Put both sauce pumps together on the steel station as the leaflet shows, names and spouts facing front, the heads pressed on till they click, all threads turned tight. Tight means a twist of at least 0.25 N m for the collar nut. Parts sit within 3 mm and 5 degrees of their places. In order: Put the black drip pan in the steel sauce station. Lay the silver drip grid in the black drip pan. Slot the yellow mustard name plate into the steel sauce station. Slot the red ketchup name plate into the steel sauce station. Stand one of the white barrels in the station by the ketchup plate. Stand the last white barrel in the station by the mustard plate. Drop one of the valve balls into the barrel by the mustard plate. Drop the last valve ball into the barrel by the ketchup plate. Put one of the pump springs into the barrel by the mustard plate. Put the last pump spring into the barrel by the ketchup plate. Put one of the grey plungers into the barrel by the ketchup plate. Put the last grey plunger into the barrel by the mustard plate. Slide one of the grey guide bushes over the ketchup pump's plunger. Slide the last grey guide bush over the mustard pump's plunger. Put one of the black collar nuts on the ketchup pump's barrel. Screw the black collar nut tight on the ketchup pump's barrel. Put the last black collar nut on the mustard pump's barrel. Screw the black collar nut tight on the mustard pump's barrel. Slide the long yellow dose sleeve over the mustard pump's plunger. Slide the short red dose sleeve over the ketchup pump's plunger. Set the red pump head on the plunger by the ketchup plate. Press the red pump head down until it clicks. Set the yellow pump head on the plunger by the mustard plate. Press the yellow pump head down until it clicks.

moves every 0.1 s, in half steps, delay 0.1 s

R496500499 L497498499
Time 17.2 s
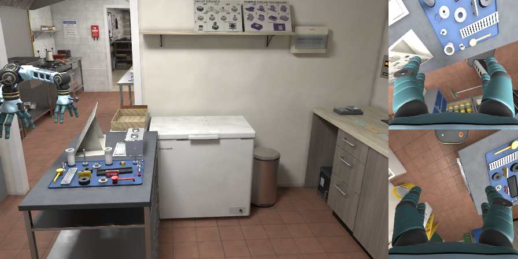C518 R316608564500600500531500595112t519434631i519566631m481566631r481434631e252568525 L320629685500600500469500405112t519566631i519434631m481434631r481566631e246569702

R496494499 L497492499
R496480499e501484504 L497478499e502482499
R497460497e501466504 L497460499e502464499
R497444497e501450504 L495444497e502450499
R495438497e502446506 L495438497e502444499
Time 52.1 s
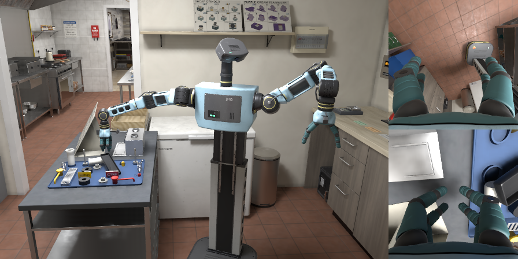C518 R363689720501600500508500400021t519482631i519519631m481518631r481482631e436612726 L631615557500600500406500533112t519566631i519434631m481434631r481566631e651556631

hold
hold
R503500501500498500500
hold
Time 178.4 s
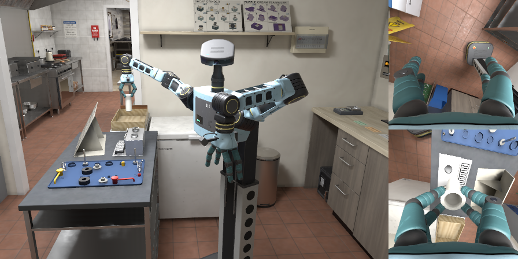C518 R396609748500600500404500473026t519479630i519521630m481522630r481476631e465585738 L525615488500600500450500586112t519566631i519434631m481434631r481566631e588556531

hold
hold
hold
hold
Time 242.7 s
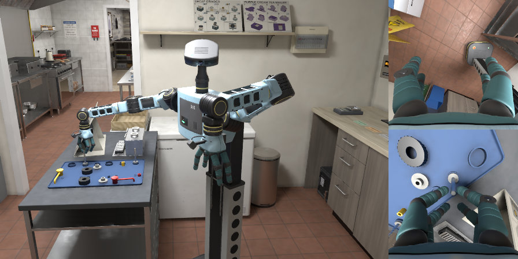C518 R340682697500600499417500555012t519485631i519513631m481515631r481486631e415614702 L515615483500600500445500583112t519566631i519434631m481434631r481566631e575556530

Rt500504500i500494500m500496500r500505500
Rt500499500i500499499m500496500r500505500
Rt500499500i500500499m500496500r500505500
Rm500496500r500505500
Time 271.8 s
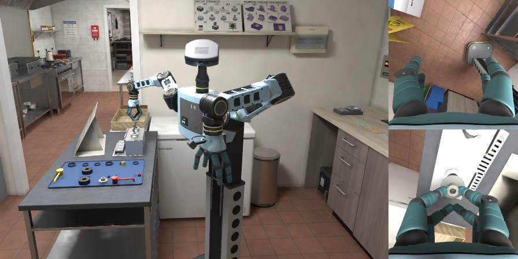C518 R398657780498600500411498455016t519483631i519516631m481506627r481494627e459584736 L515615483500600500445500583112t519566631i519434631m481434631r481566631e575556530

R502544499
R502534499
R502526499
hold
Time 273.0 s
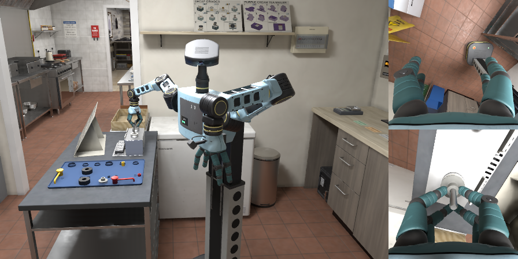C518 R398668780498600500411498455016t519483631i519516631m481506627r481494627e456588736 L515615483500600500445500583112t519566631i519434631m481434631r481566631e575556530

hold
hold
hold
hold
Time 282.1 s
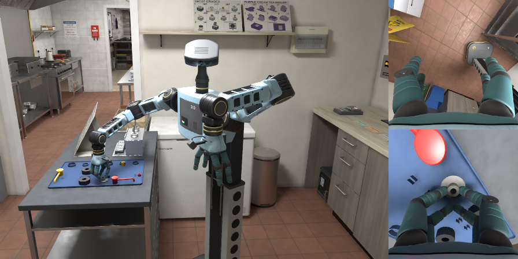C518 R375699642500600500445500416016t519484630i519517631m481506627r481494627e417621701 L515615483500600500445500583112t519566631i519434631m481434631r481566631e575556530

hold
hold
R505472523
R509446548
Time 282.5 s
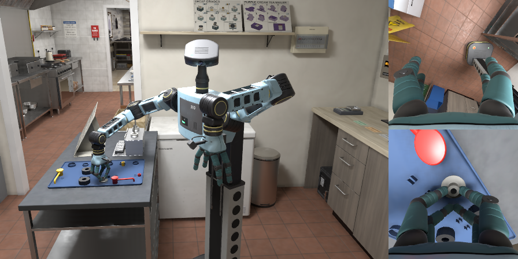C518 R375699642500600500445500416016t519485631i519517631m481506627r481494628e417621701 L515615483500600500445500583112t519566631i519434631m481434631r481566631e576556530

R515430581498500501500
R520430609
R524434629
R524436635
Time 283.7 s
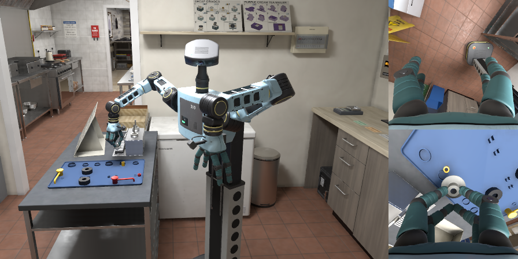C518 R384670696499600499445498416016t519485631i519517631m481506628r481494628e445582731 L515615483500600500444500583112t519566631i519434631m481434631r481566631e575556530

R527436636
R527436636
R527436636
R525436637500500500500
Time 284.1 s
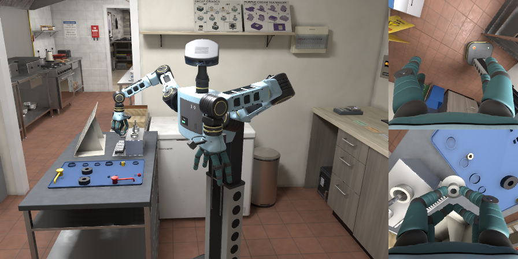C518 R388659718498600498445498416016t519485631i519517631m481506628r481494628e458574733 L515615483500600500444500583112t519566631i519434631m481434631r481566631e575556530

R525438637
R526442632
R521462613
R518484589
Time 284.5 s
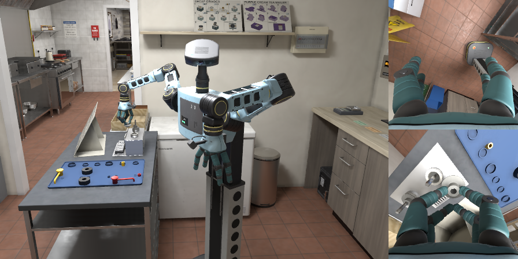C518 R392649740498600498445497416016t519485631i519517631m481506628r481494628e465572733 L515615483500600500445500583112t519566631i519434631m481434631r481566631e575556530

R511500555
hold
hold
hold
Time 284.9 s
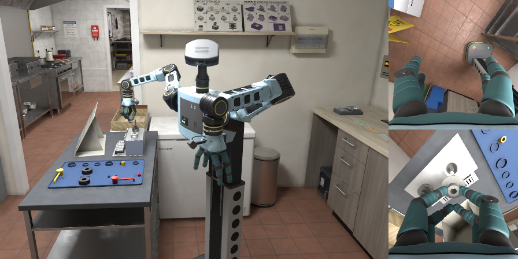C518 R394647752499600498445497416016t519485631i519517631m481506628r481494628e466573734 L515615483500600500445500583112t519566631i519434631m481434631r481566631e575556530

hold
hold
hold
hold
hold
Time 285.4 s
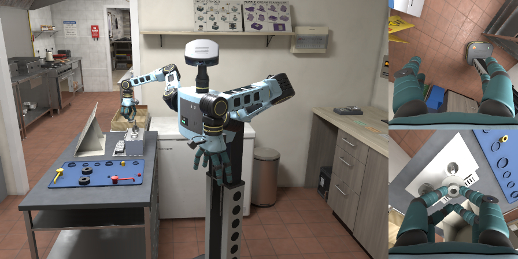C518 R394647752499600498445498416016t519485631i519517631m481506628r481494628e466573734 L515615483500600500445500583112t519566631i519434631m481434631r481566631e575556530

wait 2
R515502489
R527506481
R533512477502500499500
R530514482
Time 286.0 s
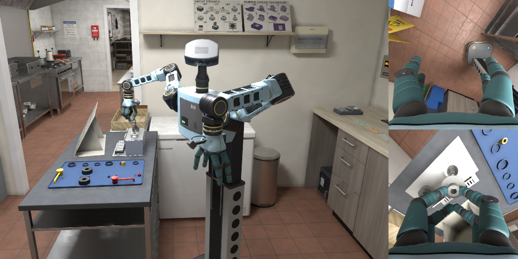C518 R396648750499600499445498416016t519485631i519517631m481506628r481494628e468572734 L515615483500600500445500583112t519566631i519434631m481434631r481566631e575556530

R519518488
R511522494
R504534499
R500548500
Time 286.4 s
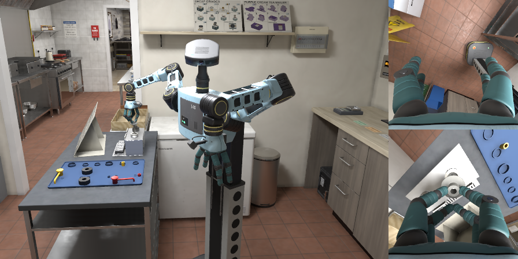C518 R399651748499600499445499416016t519485631i519517631m481506628r481494628e471571734 L515615483500600500445500583112t519566631i519434631m481434631r481566631e575556530

R500560500
R500566500
R502558499
R502546499
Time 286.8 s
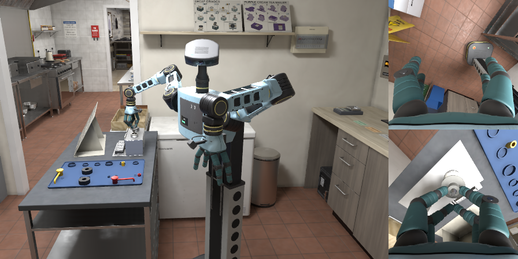C518 R399661748499600499445499416016t519485631i519517631m481506628r481494628e468574734 L515615483500600500445500583112t519566631i519434631m481434631r481566631e575556530

R502534499
R502526499
R502516499
hold
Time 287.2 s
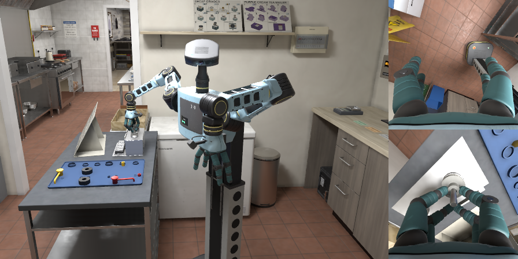C518 R399667748499600499445499416016t519485631i519517631m481506628r481494628e466576735 L515615483500600500445500583112t519566631i519434631m481434631r481566631e575556530

hold
hold
hold
Rt500505499i500490497m500497499r500503499
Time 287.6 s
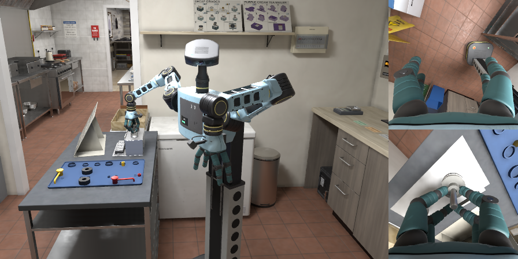C518 R399668748499600499445499416016t519485631i519517631m481506628r481494628e466576735 L515615483500600500445500583112t519566631i519434631m481434631r481566631e575556530

Rt500501500i500501500m500499500r500499500
Rt500498500i500502500m500502500r500498500
Rt500496500i500504500m500504500r500496500
Rt500492499i500507499m500511501r500489501
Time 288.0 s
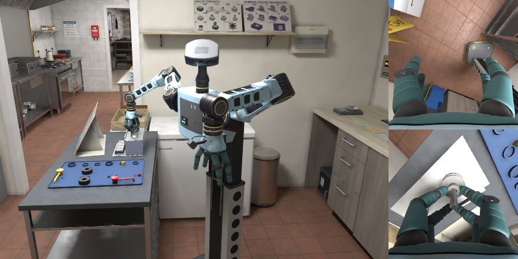C518 R399668748499600499445499416020t519483631i519519631m481507628r481492628e466576735 L515615483500600500445500583112t519566631i519434631m481434631r481566631e575556530

Rt500492499i500507499m500513502r500487502
Rt500496500i500503500m500512503r500488503
Rm500508502r500492502
Rm500505501
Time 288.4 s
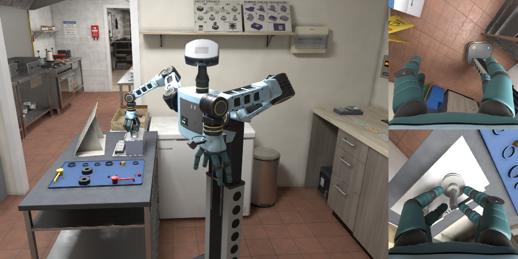C518 R399668748499600499445499416033t519475631i519525631m481520630r481480630e466576735 L515615483500600500445500583112t519566631i519434631m481434631r481566631e575556530

hold
Rr500498500
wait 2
R500466500t500488500i500512500m500513500r500488500
R500430500t500487500i500513500m500514500r500487500
R495396491
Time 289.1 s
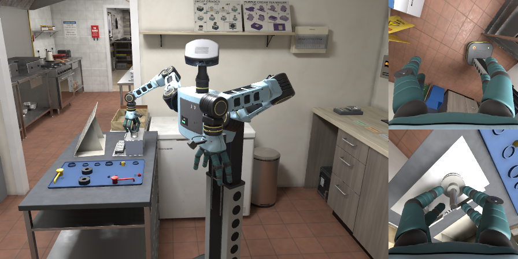C518 R399667748499600499445499416036t519474631i519526631m481525631r481474631e466576735 L515615483500600500445500583112t519566631i519434631m481434631r481566631e575556530

R488390476m500506500r500494500
R468424445
R450472415
R435518395
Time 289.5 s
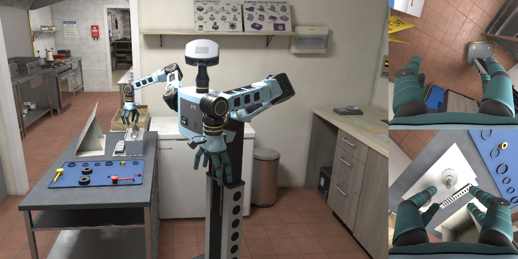C518 R397651745499600500445499416057t519463631i519536631m481537631r481464631e469571734 L515615483500600500445500583112t519566631i519434631m481434631r481566631e575556530

R429544388
R429556388
R430558388500500500500
R432560387
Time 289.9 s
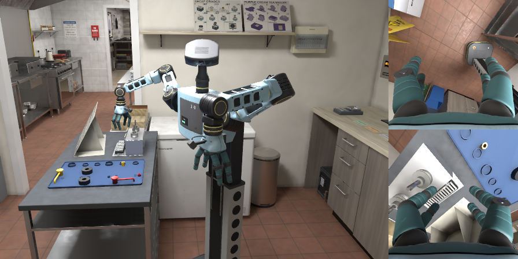C518 R386655728499600500445499416058t519463631i519537631m481537631r481463631e458574733 L515615483500600500445500583112t519566631i519434631m481434631r481566631e575556530

R432560387
R433560389
R433560389
R433560389
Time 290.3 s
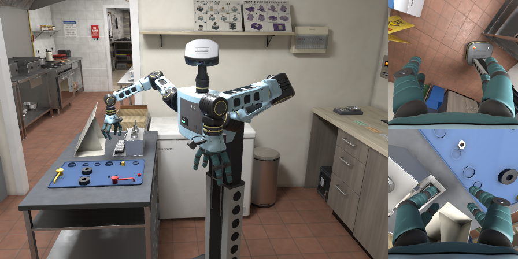C518 R375665710500600500445500416058t519463631i519537631m481537631r481463631e443584730 L515615483500600500445500583112t519566631i519434631m481434631r481566631e575556530

R433560389
R433560389
R433560389501500502500
R433560389
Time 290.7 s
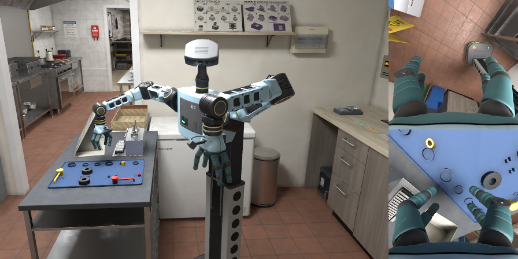C518 R363675692500600500445500416058t519463631i519537631m481537631r481463631e430598723 L515615483500600500445500583112t519566631i519434631m481434631r481566631e575556530

R434558391
R441552401
R450542417
R468526447
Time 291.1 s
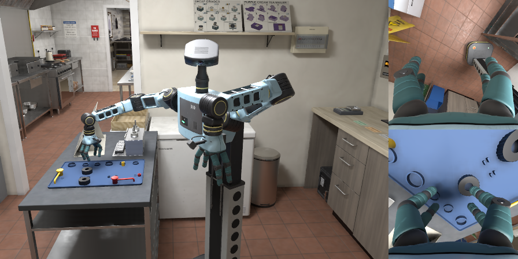C518 R352685674501600500445500416058t519463631i519537631m481537631r481463631e419613708 L515615483500600500445500583112t519566631i519434631m481434631r481566631e575556530

R485512473
hold
hold
hold
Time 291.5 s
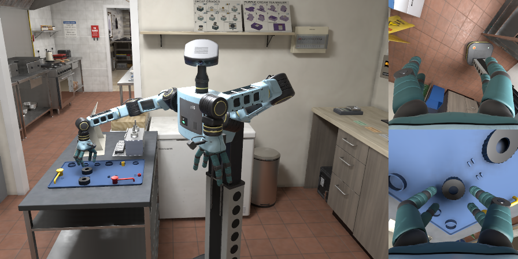C518 R348688667500600500445500416058t519463631i519537631m481537631r481463631e415617701 L515615483500600500445500583112t519566631i519434631m481434631r481566631e576556530

R501500502
hold
hold
hold
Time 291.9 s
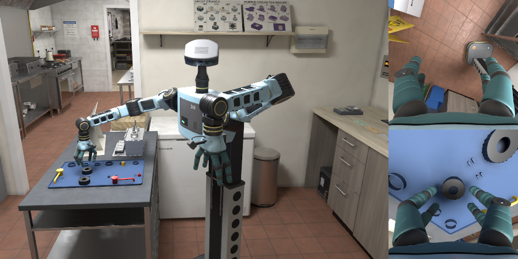C518 R348689667500600500445500416058t519463631i519537631m481537631r481463631e415617700 L515615483500600500444500583112t519566631i519434631m481434631r481566631e576556530

hold
hold
hold
R503500503
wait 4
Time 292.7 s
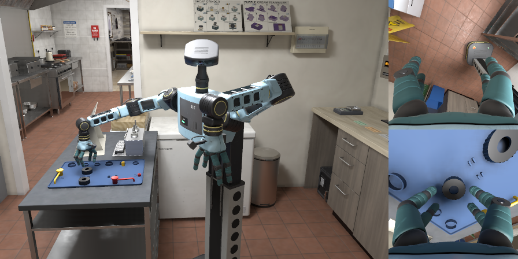C518 R348689668500600500445500416058t519463631i519537631m481537631r481463631e416617701 L515615483500600500445500583112t519566631i519434631m481434631r481566631e576556530

R503520501
R503540501499500498500
R504556501
R503556501
R503546501
